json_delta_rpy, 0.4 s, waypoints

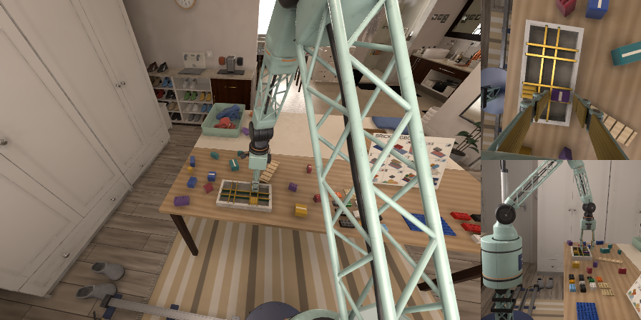R 650 214 81, 1 0 -100, 100 0 1, 66. Base. Camera 62 221 783, 73 10 -67, 13 -99 0

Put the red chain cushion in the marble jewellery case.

{"arm": {"position": {"x": 81.7, "y": -131.5, "z": 9.6}, "rotation": {"roll": 0.1, "pitch": 0.2, "yaw": -1.1}}}
